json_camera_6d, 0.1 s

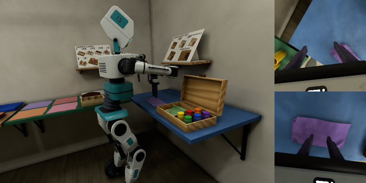R 171 41 1360, 7 97 23, 25 20 -95, 50. L 73 -118 1566, 8 97 23, 92 2 -39, 100. Base. Camera 1234, -8 -97 -23
{"right": {"position": [0.171, 0.041, 1.360], "rotation": [0.966, -0.126, 0.227, 0.249, 0.205, -0.947], "gripper": 0.050}, "left": {"position": [0.073, -0.118, 1.566], "rotation": [0.380, -0.244, 0.892, 0.922, 0.020, -0.387], "gripper": 0.100}, "base": [0.000, 0.000, 0.000]}

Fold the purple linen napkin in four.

{"right": {"position": [0.171, 0.042, 1.360], "rotation": [0.966, -0.126, 0.224, 0.246, 0.207, -0.947], "gripper": 0.050}, "left": {"position": [0.073, -0.118, 1.566], "rotation": [0.378, -0.244, 0.893, 0.923, 0.021, -0.385], "gripper": 0.100}, "base": [0.000, 0.000, 0.000]}
